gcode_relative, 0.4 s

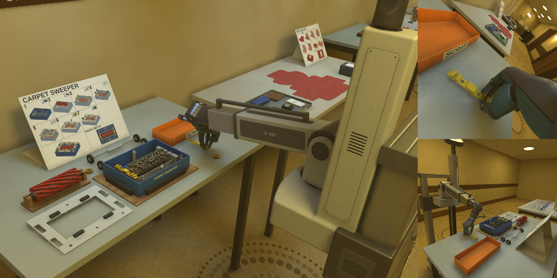R 645 -156 30, 0 1 -100, 2 -100 -1, 12, tips 15 34 122, 24 62 123, 6 61 122, -8 29 64, -17 31 56. Base. Camera -285 1101 912, 52 -71 -48, -78 -62 8

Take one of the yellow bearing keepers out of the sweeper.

G91 G1 X-0.4 Y0.5 Z-15.0 A0.0 B0.0 C0.0 S0.0
M100 (thumb) -1.0 -8.3 4.2
M100 (index) 0.8 2.9 0.9
M100 (middle) 0.3 3.9 2.0
